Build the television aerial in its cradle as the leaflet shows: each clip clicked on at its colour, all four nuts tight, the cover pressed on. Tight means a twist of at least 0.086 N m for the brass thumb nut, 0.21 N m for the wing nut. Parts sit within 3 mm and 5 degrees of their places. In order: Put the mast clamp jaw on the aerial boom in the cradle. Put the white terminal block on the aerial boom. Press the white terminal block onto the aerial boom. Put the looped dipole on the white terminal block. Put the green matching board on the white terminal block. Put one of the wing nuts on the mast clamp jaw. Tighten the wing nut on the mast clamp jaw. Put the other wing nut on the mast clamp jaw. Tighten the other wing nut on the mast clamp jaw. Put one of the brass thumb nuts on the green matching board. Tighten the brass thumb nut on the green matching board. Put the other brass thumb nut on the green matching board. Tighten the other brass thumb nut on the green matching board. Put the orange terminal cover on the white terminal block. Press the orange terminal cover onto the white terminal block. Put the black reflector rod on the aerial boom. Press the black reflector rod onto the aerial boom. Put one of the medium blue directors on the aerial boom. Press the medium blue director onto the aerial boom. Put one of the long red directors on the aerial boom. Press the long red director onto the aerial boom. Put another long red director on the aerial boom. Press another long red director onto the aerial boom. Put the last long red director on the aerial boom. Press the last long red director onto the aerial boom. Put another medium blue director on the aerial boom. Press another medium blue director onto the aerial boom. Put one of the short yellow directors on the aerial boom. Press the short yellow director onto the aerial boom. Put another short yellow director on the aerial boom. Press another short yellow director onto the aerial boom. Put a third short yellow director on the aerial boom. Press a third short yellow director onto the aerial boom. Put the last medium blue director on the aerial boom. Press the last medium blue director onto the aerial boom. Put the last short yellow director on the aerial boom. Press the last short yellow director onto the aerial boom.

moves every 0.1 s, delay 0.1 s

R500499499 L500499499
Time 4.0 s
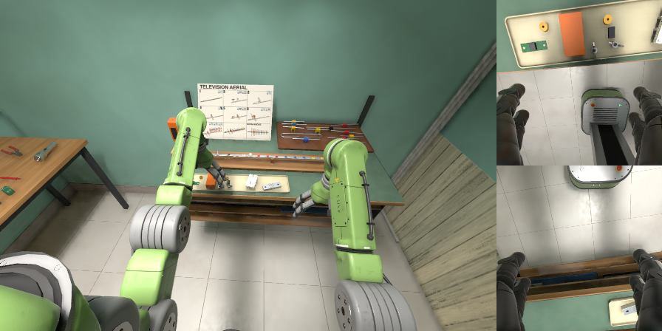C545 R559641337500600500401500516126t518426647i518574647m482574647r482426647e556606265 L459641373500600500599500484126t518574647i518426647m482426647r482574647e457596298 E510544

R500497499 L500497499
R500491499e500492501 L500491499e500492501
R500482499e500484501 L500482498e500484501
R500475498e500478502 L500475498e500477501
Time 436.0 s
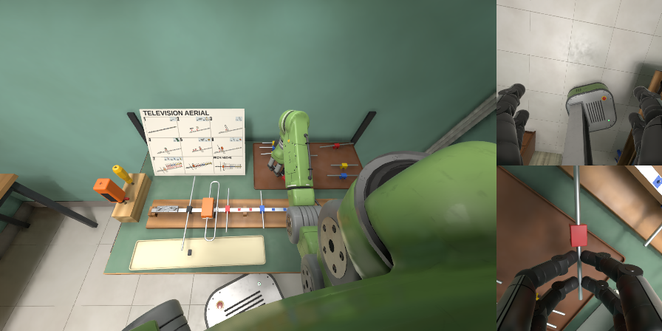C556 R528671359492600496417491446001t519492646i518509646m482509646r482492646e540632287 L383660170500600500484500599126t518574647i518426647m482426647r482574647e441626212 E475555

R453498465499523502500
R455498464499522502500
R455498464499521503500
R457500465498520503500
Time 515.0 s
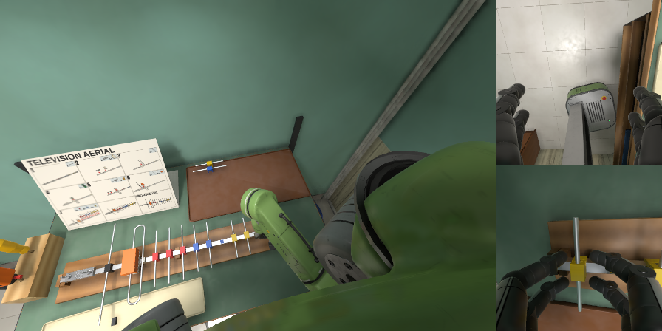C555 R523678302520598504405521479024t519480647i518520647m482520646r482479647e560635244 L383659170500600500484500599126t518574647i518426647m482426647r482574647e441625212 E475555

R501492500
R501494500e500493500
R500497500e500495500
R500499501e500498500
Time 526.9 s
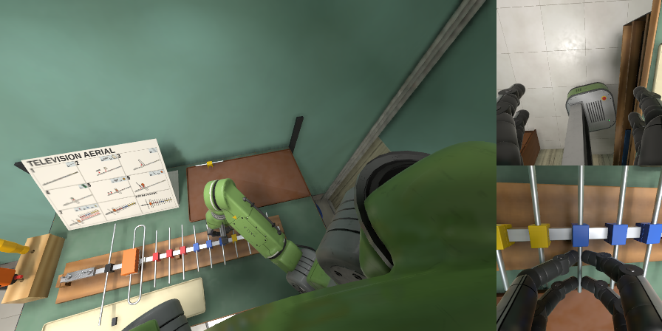C556 R477678303488599496404487474001t519493647i518510647m482509646r482491646e543644263 L383660170500600500484500599126t518574647i518426647m482426647r482574647e441625212 E475555

Rt500499500i500501500m500502500r500499500
Rt500498499i500502499m500502499r500498499
Rt500497499i500503499m500502499r500497499
Rt500494500i500506500m500505500r500495500
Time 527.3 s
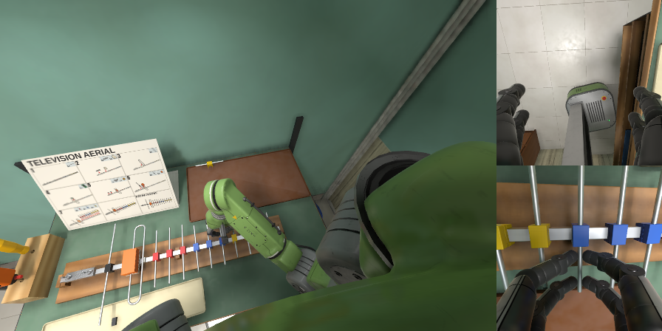C556 R477678303488599496404487474005t519491647i518512647m482511647r482490647e543644263 L383660170500600500484500599126t518574647i518426647m482426647r482574647e441625212 E475555

R501500500i500504500m500504500
Ri500501500
Rm500501500
R501498500
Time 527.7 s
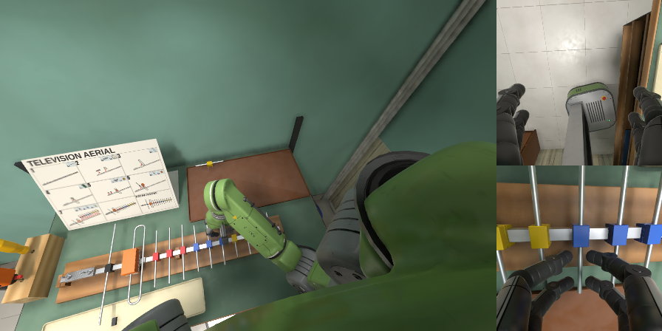C556 R478678303488599496404487474015t519485647i518516646m482515646r482485646e543644263 L383660170500600500484500599126t518574647i518426647m482426647r482574647e441625212 E475555

R501494500
R501491500
R501491500
R501494500
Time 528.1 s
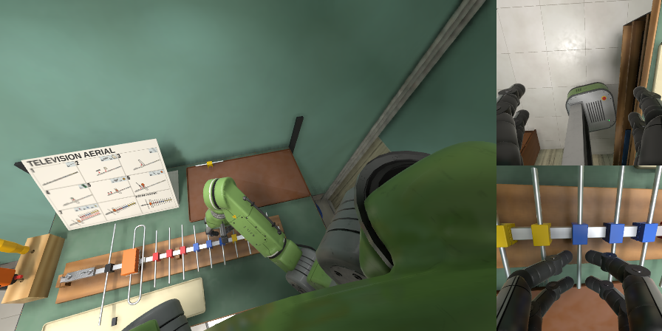C556 R477676303488599496404487474015t519485647i518515646m482515646r482485646e543643263 L383660170500600500484500599126t518574647i518426647m482426647r482574647e441625212 E475555

R501497500
hold
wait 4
R500500501
hold
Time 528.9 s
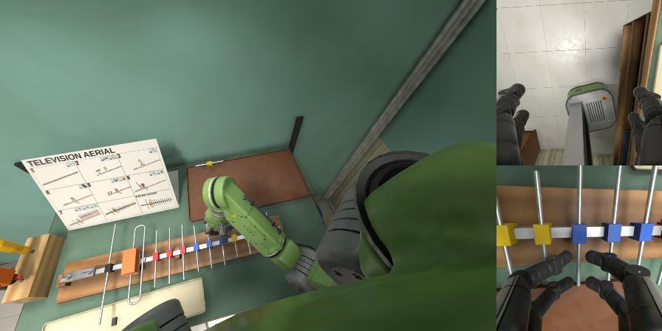C555 R477675303488599496404487474014t519485647i518515646m482515646r482485646e542643264 L383660170500600500484500599126t518574647i518426647m482426647r482574647e441625212 E475555

R501500500
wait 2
R501499499502500499500t500505500i500496500m500496500r500505500
R501499496504501499500
R502498494506501499500t500505500i500496500m500496500r500505500
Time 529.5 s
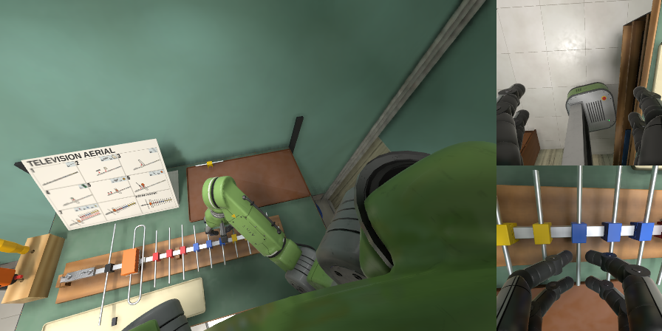C556 R477675302489599498404489474011t519487647i518514646m482514646r482487647e543643263 L383660170500600500484500599126t518574647i518426647m482426647r482574647e441625212 E475555

R502498494506501499500t500505500i500496500m500496500r500505500
R502498494506501499500t500505500i500496500m500496500r500505500
R502498494506501499500t499505500i500496500m500496500r500505500
R502498494506501499500i500495500m500496500r500504500
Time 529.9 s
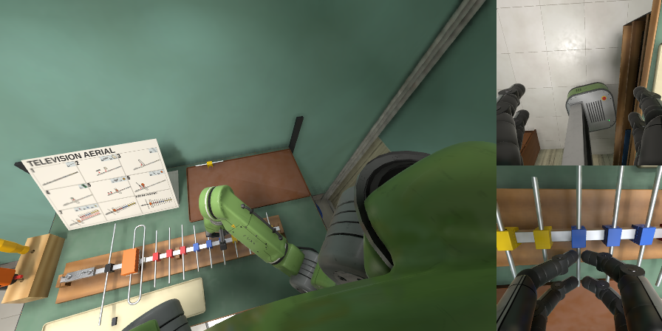C555 R478674300490599507404492475000t519494647i518509646m482509646r482493647e546643262 L383660170500600500484500599126t518574647i518426647m482426647r482574647e441625212 E475555

R502499494506501499500t500502500i500495500m500495500
R502499494506501499500t500505497i500494497m500494497r500507497
R502499493506501498500t501511495i500485493m500485493r500516493
R502499492506501498500t501517491i500478488m500478488r500524487
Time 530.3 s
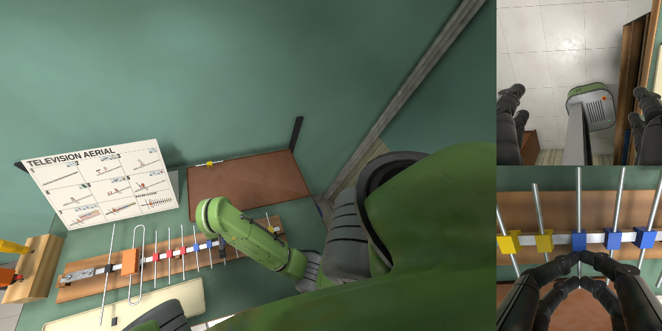C556 R478673298492598516403496476000t517495647i518507647m482507647r482494647e548643261 L383660170500600500484500599126t518574647i518426647m482426647r482574647e441625212 E475555

R502499491505500499500t501518490i500476486m500476486r500525485
R501501492504500499500
R501503494
R501504498t501517491
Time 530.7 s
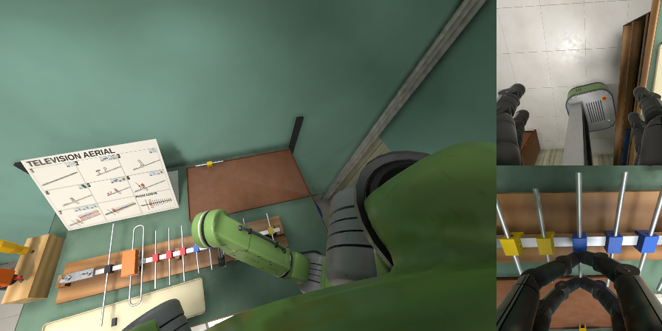C556 R479673296494597524403500476000t518496646i518506646m482506646r482496646e550643261 L383660170500600500484500599126t518574647i518426647m482426647r482574647e441625212 E475555

R501505500t501515492i500480489m500480489r500521488
R501507500t501513494i500482491m500482491r500518490
R501509500t501515492i500480489m500480489r500521488
R501511500t501516492i500478488m500478488r500523487
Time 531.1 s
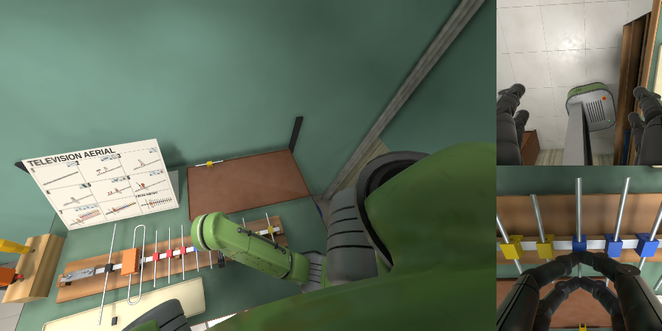C555 R478674296494597524403500476000t518496646i518506646m482506646r482496646e550644262 L383660170500600500484500599126t518574647i518426647m482426647r482574647e441625212 E475555

R501512500t501517491i500476487m500476487r500524486
R500500500
hold
Ri500476487
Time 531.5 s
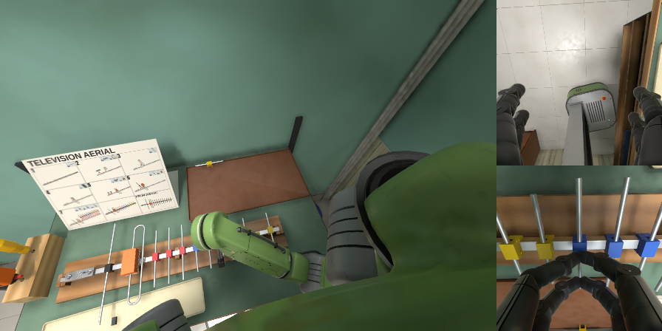C555 R478674296494597523403500476000t518497646i518506646m482506646r482496646e549644262 L383660170500600500484500599126t518574647i518426647m482426647r482574647e441625212 E475555

hold
hold
hold
R499496507500497500500t500514492i500479488m500479488r500521487
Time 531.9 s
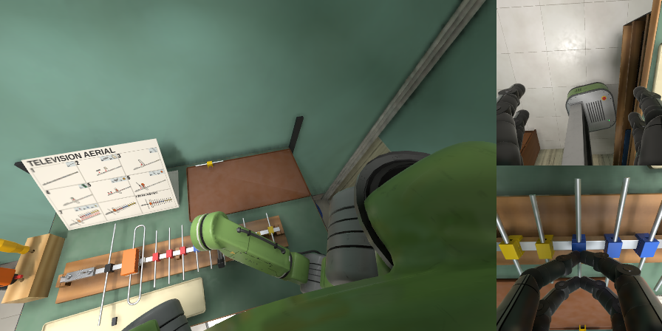C555 R478674296494597523403500476000t518497646i518507646m482506646r482496646e550644262 L383660170500600500484500599126t518574647i518426647m482426647r482574647e441625212 E475555

R496491516501492498500t500504496i500490494m500490494r500509494
R490492529502485496500t500494500i500503499m500503499r500495499
R486497540502479495500t500490501i500508501m500508501r500491501
R483501549502475494500r500492501
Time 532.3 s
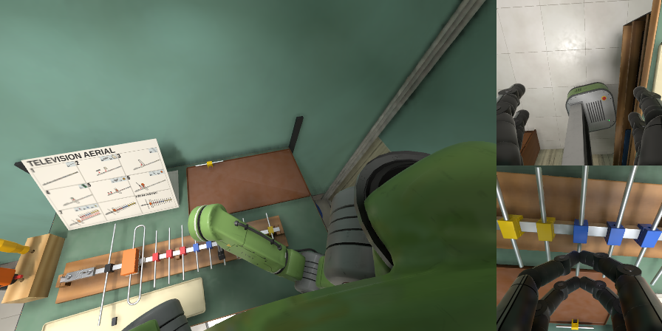C555 R475671304494597524408504461000t518493646i518507645m482507645r482493646e542643264 L383660170500600500484500599126t518574647i518426647m482426647r482574647e441625212 E475555

R481503553503472494500
R480503554503471494500
R481503554504471494500
R481503553504472493500
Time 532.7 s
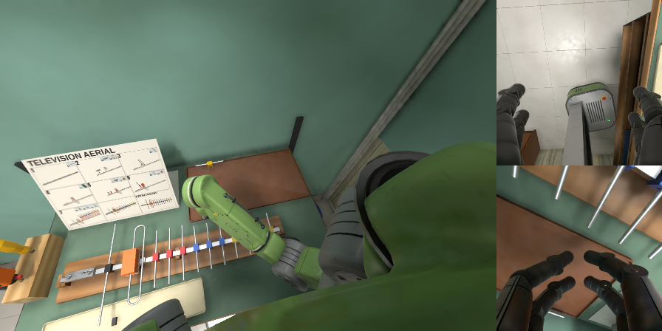C556 R467673326494597524432513428012t518486647i518514647m482513647r482486647e529641273 L383660170500600500484500599126t518574647i518426647m482426647r482574647e441625212 E475555

R481504553504472493500
R481503553504472494500
R481503553504471494500
R481503553504471493500
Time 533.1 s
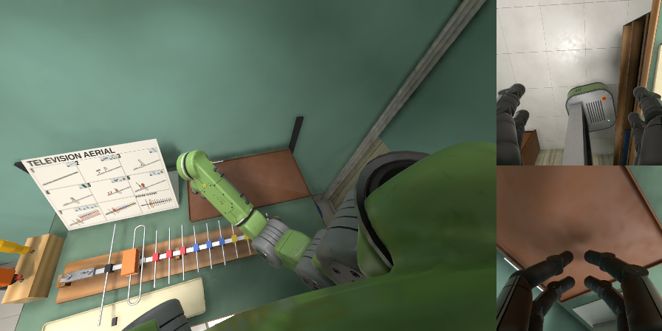C556 R458675348494596526467522408012t518486647i518514647m482514647r482486647e517636286 L383660170500600500484500599126t518574647i518426647m482426647r482574647e441625212 E475555

R482503552504472493500
R483503549503474494500
R484504544503476495500
R489506532503482496500
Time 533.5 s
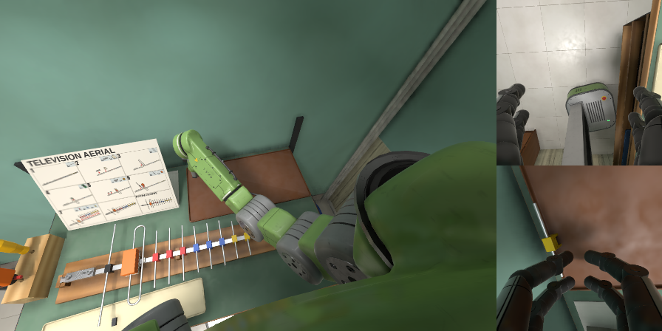C556 R450677370494596526508527404012t518486647i518514647m482514647r482486647e507627300 L383660170500600500484500599126t518574647i518426647m482426647r482574647e442625211 E475555

R494506520503489498500
R498504509502494499500
R500501502
hold
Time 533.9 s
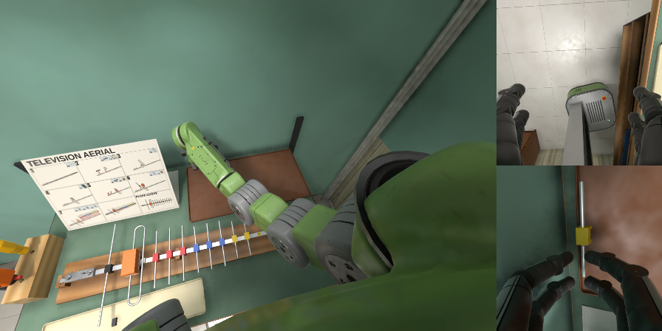C556 R447679377494596528523528407012t518486647i518514647m482514647r482486647e505624304 L383660170500600500484500599126t518574647i518426647m482426647r482574647e442625211 E475555

hold
hold
hold
R501506500e500508500
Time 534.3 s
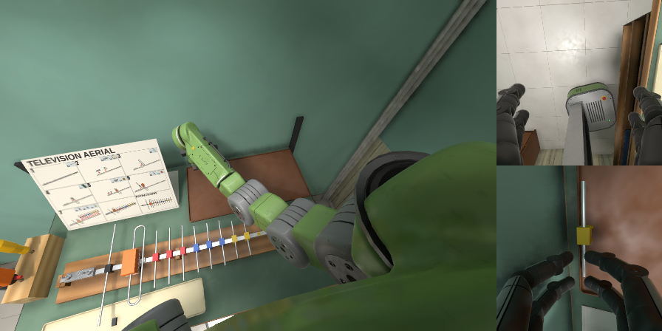C556 R447679377493596528523529407012t518486647i518514647m482514647r482486647e505624304 L383660170500600500484500599126t518574647i518426647m482426647r482574647e442625211 E475555

R500512500
R501515500500501500500
R500511500
R501508499
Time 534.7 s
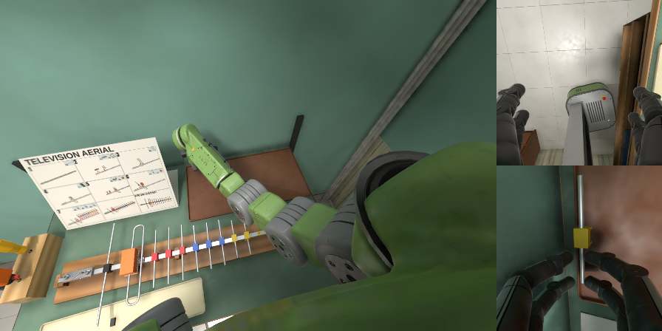C556 R447683378494596528522529407012t518486647i518514647m482514647r482486647e504625304 L383658170500600500484500599126t518574647i518426647m482426647r482574647e442623211 E475555

R501502499
hold
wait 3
Rt500506500i500495500m500495500r500505500
hold
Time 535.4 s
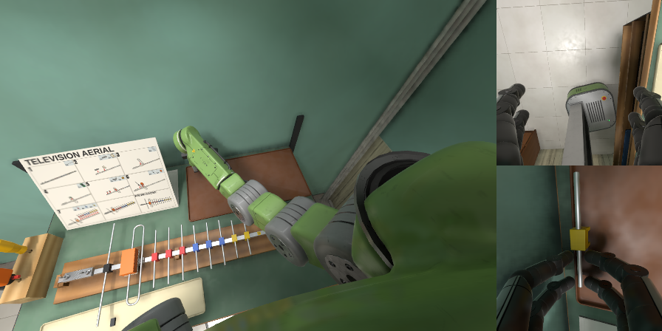C556 R447684378493596528522529407011t518487647i518514647m482513647r482487647e504625304 L383658170500600500484500599126t518574647i518426647m482426647r482574647e441623211 E475555

Rt500506500i500495500m500494500r500505500
Rt500506500i500494500m500494500r500506500
Rt500503498i500496498m500496498r500504498
Rt500507496i500490495m500490495r500510495
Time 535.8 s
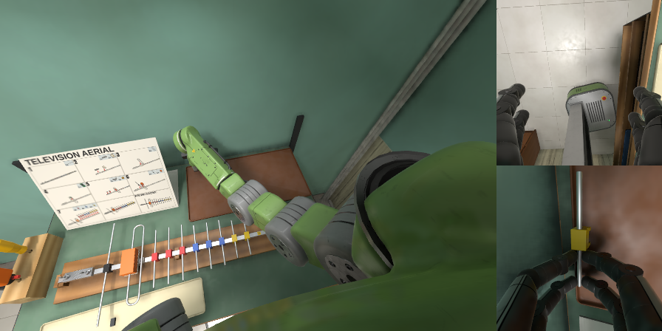C556 R447684378493596528522529407003t518492648i518510648m482509648r482491648e504625304 L383658170500600500484500599126t518574647i518426647m482426647r482574647e441623211 E475555

Rt500511494i500484492m500484492r500516492
Rt500512494i500483491m500483491r500517491
Ri500484492r500516492
Rm500484492
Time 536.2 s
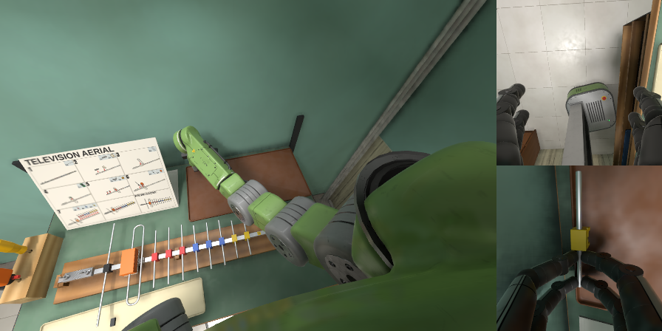C556 R447684378493596528522529407001t518492646i518509646m482508646r482492646e504625304 L383658170500600500484500599126t518574647i518426647m482426647r482574647e441623211 E475555

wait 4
R502498499
hold
hold
hold
R504490496500502501500
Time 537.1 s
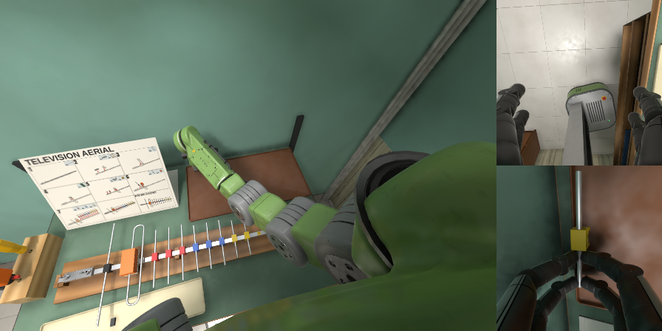C556 R447684377493596528522529407001t518492646i518509646m482508646r482492646e505625304 L383658170500600500484500599126t518574647i518426647m482426647r482574647e441623211 E475555

R508481491499505501500
R519478479498513501500
R530480467496521501500
R539486458495526501500
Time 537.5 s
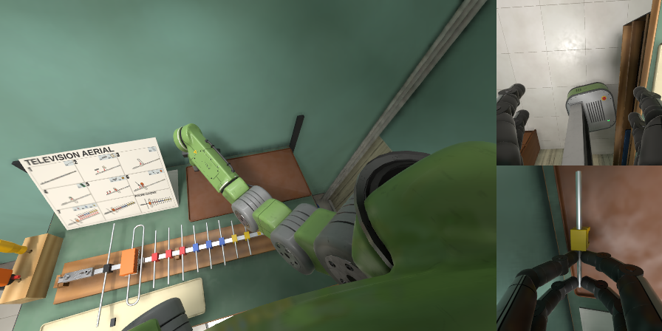C556 R455675369496596527505527404001t518492646i518509646m482508646r482492646e510629298 L383658170500600500484500599126t518574647i518426647m482426647r482574647e442623211 E475555

R542490455495528501500
R543493454495530501500
R542494454496531500500
R542495454496531499500
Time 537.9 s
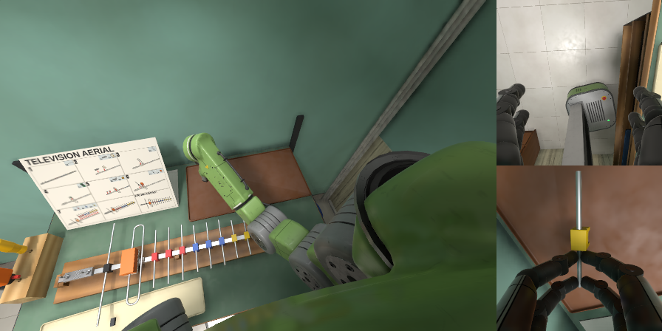C556 R472672351504598521464521409001t518492646i518509646m482508646r482492646e521636286 L383658170500600500484500599126t518574647i518426647m482426647r482574647e441623212 E475555

R542494454496530499500
R542494454497530498500
R542494454498531497500
R542495454499531497500
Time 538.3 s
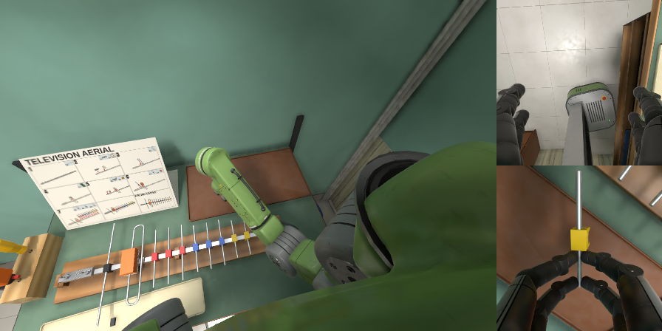C556 R489669331513598515429520432001t518492646i518509646m482508646r482492646e533636273 L383658170500600500484500599126t518574647i518426647m482426647r482574647e441623212 E475555

R542495454500530497500
R540497456500529497500
R537500460500526497500
R527508472500519497500
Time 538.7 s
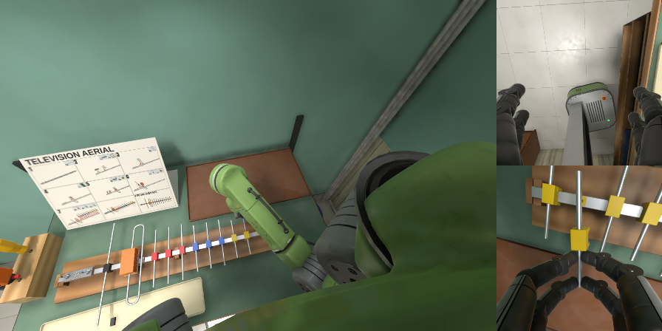C555 R504667315519598510410522462001t518492646i518509646m482508646r482492646e545630262 L383658170500600500484500599126t518574647i518426647m482426647r482574647e441623212 E475555

R516513484500511497500
R507510494499505498500
Re504487496
R501501500
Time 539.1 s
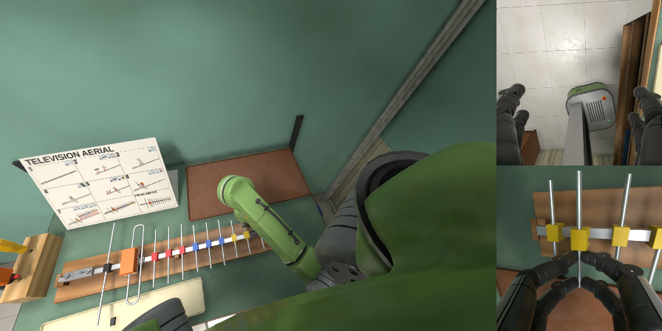C556 R510671309523597507406524475001t518492646i518509646m482508646r482492646e551629256 L383658170500600500484500599126t518574647i518426647m482426647r482574647e441623212 E475555

hold
hold
hold
R501502499500501501500
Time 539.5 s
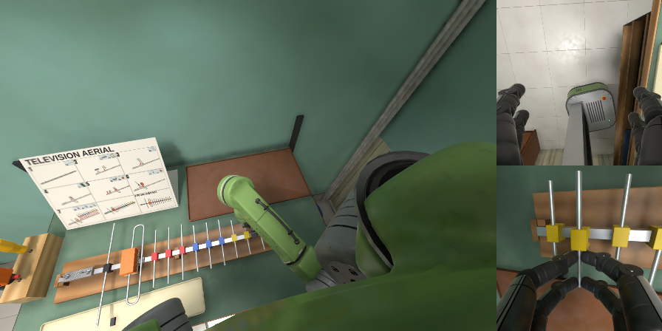C555 R510671309524597507406525475001t518492646i518509646m482508646r482492646e551629256 L383658170500600500484500599126t518574647i518426647m482426647r482574647e441623212 E475555

R500504499
R500505499500500501500e502502498
R501505499500500501500e502499498
R501504499e502499498
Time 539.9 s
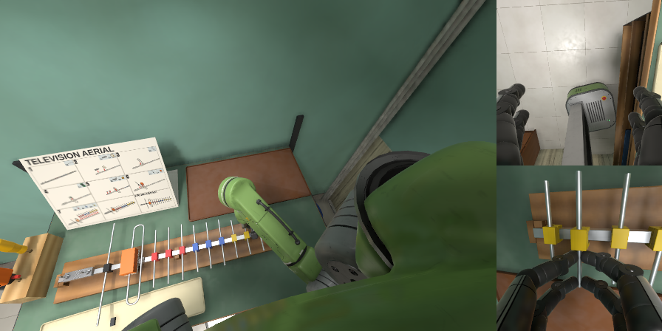C556 R510673308522597507406523476001t518492646i518509646m482508646r482492646e552630256 L383658170500600500484500599126t518574647i518426647m482426647r482574647e441624212 E475555

R501503500e501500499
R501503500e501500499
R501503500e501500499
R500503500e500501499
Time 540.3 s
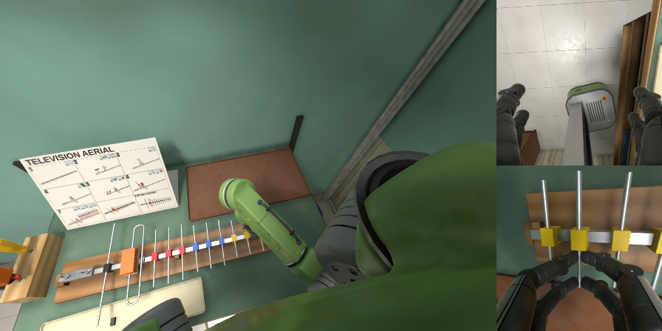C555 R510674308522597507406523476000t518492646i518509646m482508646r482492646e553630255 L383658170500600500484500599126t518574647i518426647m482426647r482574647e441624212 E475555

R501505500e500502499
R501506500
R501505500
hold
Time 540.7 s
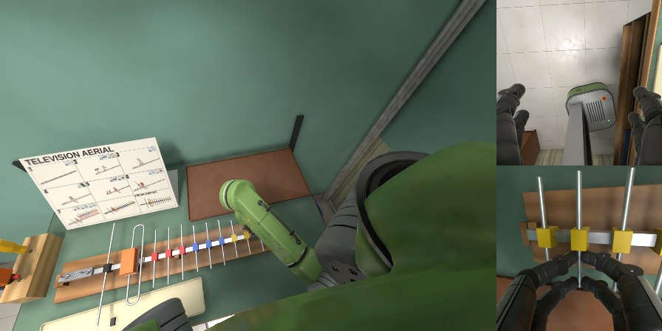C556 R510676309522597507406523476001t518492646i518509646m482508646r482492646e553631255 L383658170500600500484500599126t518574647i518426647m482426647r482574647e441623212 E475555

hold
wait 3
R500501500
hold
hold
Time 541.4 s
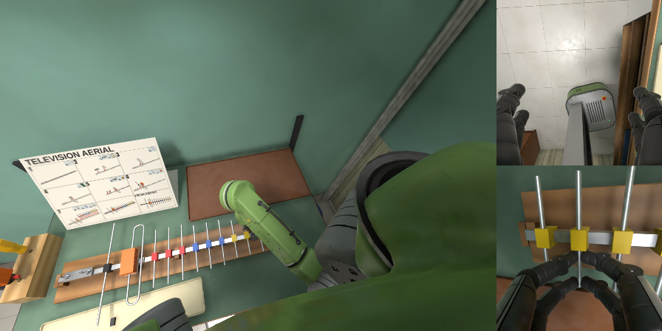C556 R510677309522597507406523476001t518492646i518509646m482508646r482492646e553631255 L383658170500600500484500599126t518574647i518426647m482426647r482574647e441623212 E475555

hold
Rt500506498i500492497m500491497r500508497
Rt500499500i500499500m500499500r500501500
Ri500501500m500501500r500499500
Rt500499500i500502500m500501500r500499500
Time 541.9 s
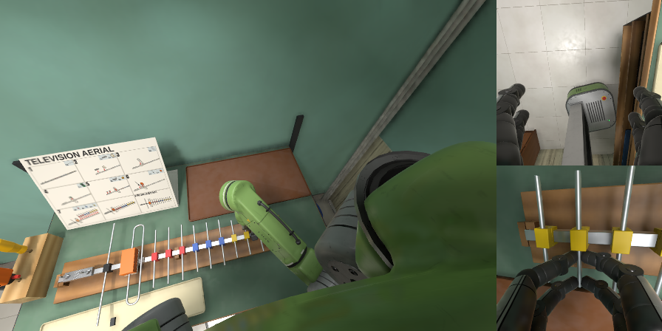C556 R510677309522597507406523476003t518491647i518510647m482509647r482491647e553631255 L383658170500600500484500599126t518574647i518426647m482426647r482574647e441623212 E475555

Rt500498499m500502499r500498499
Rt500497499i500503499m500502499r500497499
Rt500494500i500505500m500505500r500495500
Rt500496500i500504500
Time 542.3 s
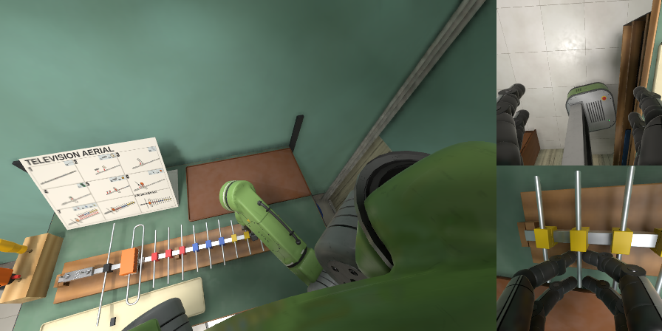C555 R510677308522597507406523476008t518488646i518512646m482512646r482488646e553631255 L383658170500600500484500599126t518574647i518426647m482426647r482574647e441623212 E475555

Rm500503500
Rt500499500
R501498500
R501494500
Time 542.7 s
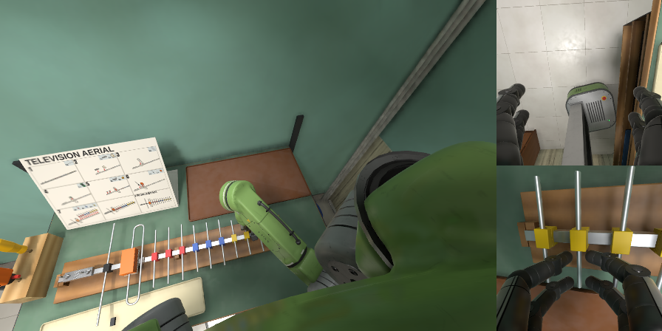C555 R510676309522597507406523476015t518485646i518515646m482515646r482485647e553631255 L383658170500600500484500599126t518574647i518426647m482426647r482574647e441623212 E475555

R501492500
R501491500
R501493500
hold
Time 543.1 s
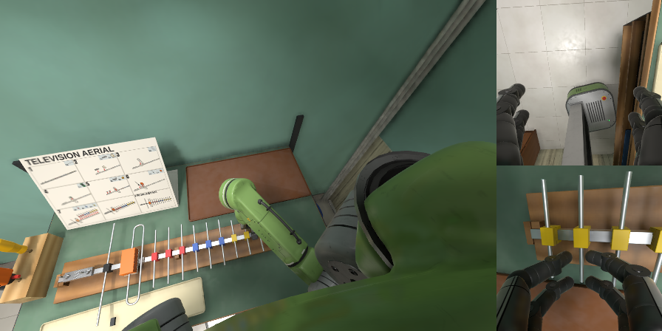C555 R510673308522597507406523476015t518485646i518515646m482515646r482485647e553629255 L383658170500600500484500599126t518574647i518426647m482426647r482574647e441623212 E475555

hold
hold
R501500499501500502500t500504500i500496500m500496500r500505500
R501499497502500504500
R502498496503500506500t500504500i500496500m500496500r500505500
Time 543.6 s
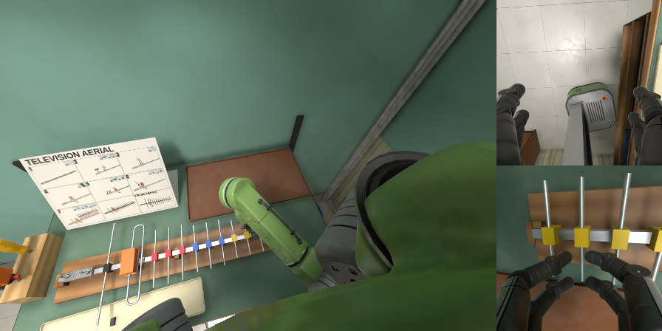C556 R510673308520598508405522476012t518486646i518514646m482514646r482487647e554630254 L383658170500600500484500599126t518574647i518426647m482426647r482574647e441623212 E475555

R503498495504500506500t500504500i500496500m500495500r500505500
R503499495504500506500t500504500i500496500r500505500
R502499495504499506500t500504500i500496500m500495500r500505500
R503499495504499506500t500504500i500495500m500495500r500504500
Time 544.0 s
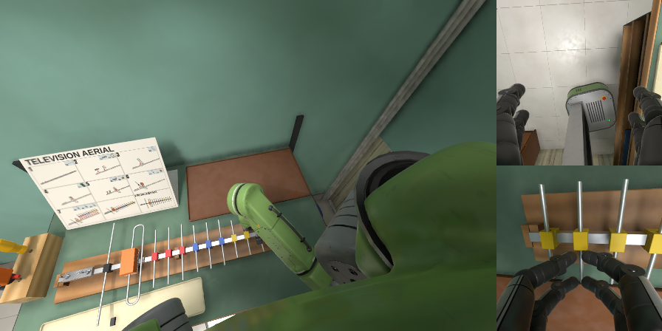C555 R510672307511598513404514477003t518491646i518510647m482509647r482493647e559633249 L383658170500600500484500599126t518574647i518426647m482426647r482574647e441623212 E475555

R503500494504500506500t500504500i500495500
R504500494503500506500t500501500i500498499m500498499r500503499
R504500493503500506500t500505498i500491496m500491496r500511496
R504500492503499506500t500511494i500483491m500482491r500519490
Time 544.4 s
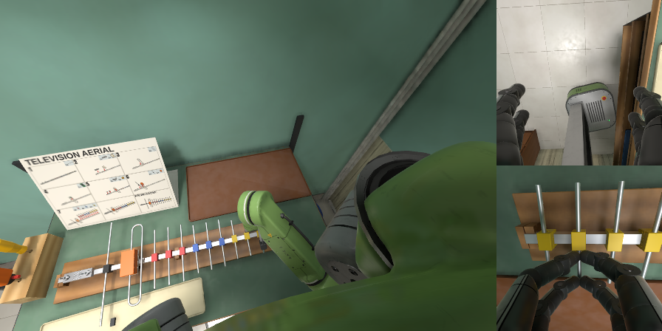C556 R511671305502598519403507477000t518494647i518509647m482507647r482494647e565634244 L383658170500600500484500599126t518574647i518426647m482426647r482574647e441623211 E475555

R503500492503499506500t500516491i500475486m500474486r500526485
R503500494502500505500t500509495i500483492m500483491r500517491
R502503495501500503500t500501499i500494498m500494497r500506497
R501505497t500500499i500496499m500496498r500504498
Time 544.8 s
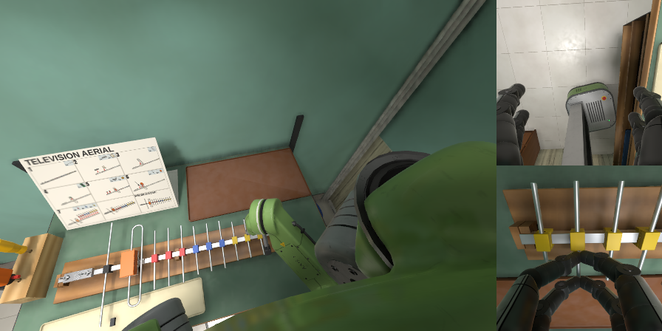C556 R511671303494597524403500477000t518496645i518507646m482506647r482495647e570634239 L383658170500600500484500599126t518574647i518426647m482426647r482574647e441623212 E475555

R501507497t500501499i500496498
R502509497t500505498i500493497m500491496r500509496
R502509497t500511495i500484492m500482491r500518490
R503510496t500516492i500477488m500475486r500525485
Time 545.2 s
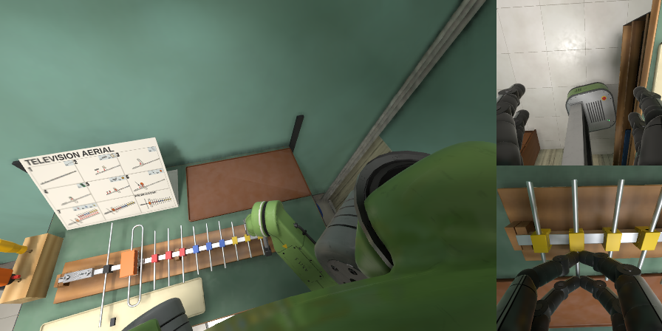C556 R511672304493597525403499477000t518494645i518506645m482506647r482495647e570634239 L383658170500600500484500599126t518574647i518426647m482426647r482574647e441624212 E475555

R503512496
R503513495
R502499499500500500500t501515493i500478489r500524487
Rt501511495i500485493m500483491r500518491
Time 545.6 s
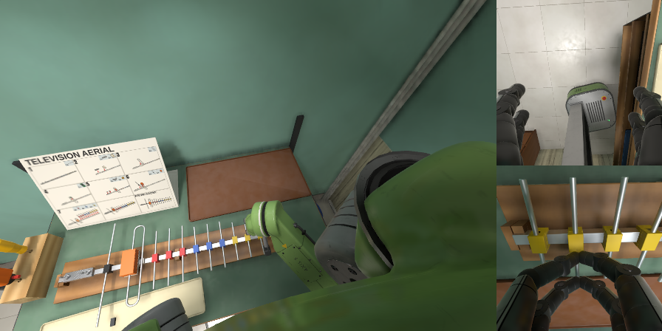C556 R511673304493597525403499477000t518495645i518505645m482505646r482495646e570634239 L383658170500600500484500599126t518574647i518426647m482426647r482574647e441624212 E475555

Rt501509497i500486494m500484493r500516493
Rt500510496i500484493m500483492r500517492
Rt500511495i500483492m500482491r500519490
Rt500512494i500482491m500480490r500520489
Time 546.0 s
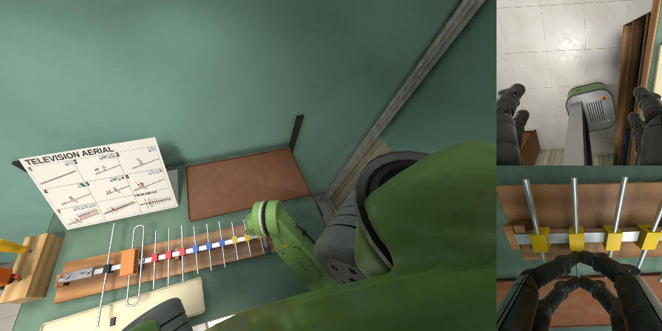C556 R511672304493596525403499477000t518495646i518506646m482506647r482495647e570634239 L383658170500600500484500599126t518574647i518426647m482426647r482574647e441623212 E475555

R501497498t500510494i500484491m500482490r500518490
R501487498499500500500t500498498i500498497m500497496r500503496
R501477500496500499500t500481501i500517500m500517500r500482500
R501470501490500497500t500479501i500527501m500527500r500473500
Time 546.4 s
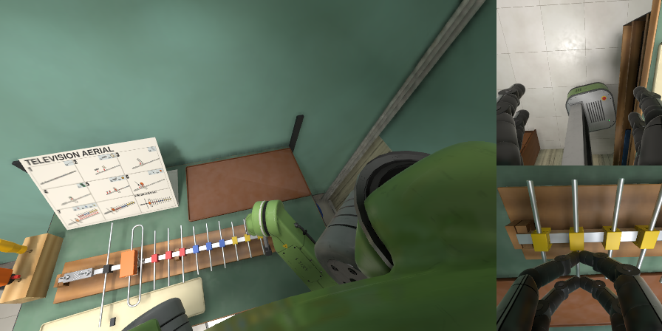C556 R511669304493597524403499477000t518493645i518506645m482507646r482494646e567634240 L383658170500600500484500599126t518574647i518426647m482426647r482574647e441623212 E475555

R500466502486500496500t500476501r500474501
R498472503485500496500
R498483503486500496500t500493500m500506500
R500492502490500497500
